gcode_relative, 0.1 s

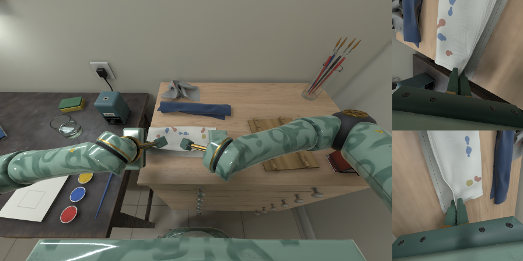R 410 -57 843, 55 0 -83, 83 -1 55, 2. L 420 171 841, 56 0 -83, -83 0 -56, 2. Base. Head 0 55. Camera 172 0 1281, 57 0 -82, 0 -100 0

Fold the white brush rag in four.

T1 G91 G1 X0.4 Y0.0 Z0.4 A0.0 B0.0 C0.0 S3.0
T2 G91 G1 X0.4 Y-0.1 Z-0.2 A0.0 B0.0 C0.0 S3.0
